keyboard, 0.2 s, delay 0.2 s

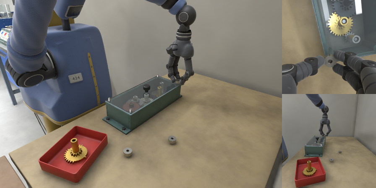R 173 359 796, 0 100 0, -54 0 84, 17, tips 0 -21 176, 15 19 178, -15 19 177. Base. Camera 1283, 0 48 88, 100 0 0

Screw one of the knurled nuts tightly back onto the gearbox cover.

> a1 e22 x15
